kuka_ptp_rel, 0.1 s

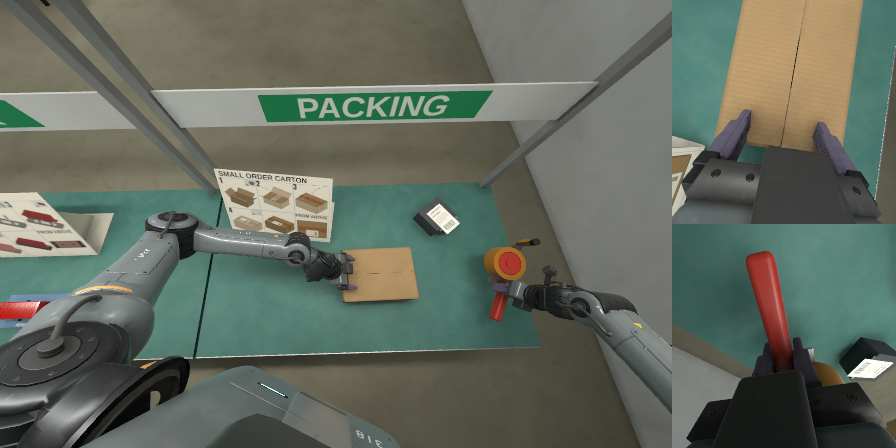R joints 70 63 -110 77 -38 2 -73, 487 -477 935, 21 10 -97, 2 99 11, 26. L joints 38 37 -87 106 -31 -36 58, 348 17 922, 21 -45 -87, -91 -42 0, 89. Torso joints 620. Base. Head 22 69. Camera 212 21 1728, 33 14 -93, 38 -93 0

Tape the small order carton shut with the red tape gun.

R: PTP_REL {A1 -0.87, A2 2.23, A3 1.92, A4 2.62, A5 1.56, A6 -0.57, A7 5.76}
R: GRIP(0.0)
L: GRIP(88.5)
